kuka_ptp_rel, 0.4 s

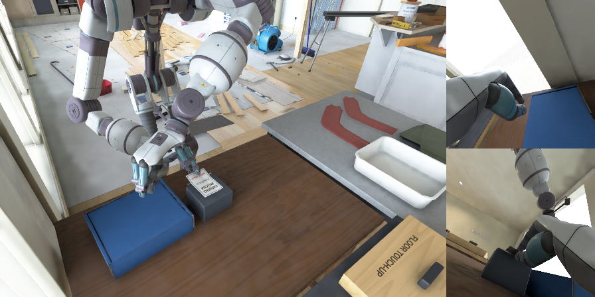R joints 11 24 -22 104 -118 -32 135, 663 -182 85, 96 6 -29, 29 0 96, 0, tips 22 51 152, 25 67 155, 9 56 79. L joints 115 -4 -122 72 56 -8 55, 757 -382 201, 16 -30 -94, -43 83 -34, 0, tips 22 -46 153, 25 -70 155, 8 -54 93. Torso joints 508. Base. Camera 1277 -516 736, -64 47 -61, 58 82 3

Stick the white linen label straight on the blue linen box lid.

R: PTP_REL {A1 -0.35, A2 -0.17, A3 0.56, A4 1.12, A5 0.73, A6 0.83, A7 -1.06}
R: GRIP(0.5)
L: PTP_REL {A1 -0.03, A2 0.06, A3 0.10, A4 0.08, A5 -0.10, A6 -0.09, A7 0.00}
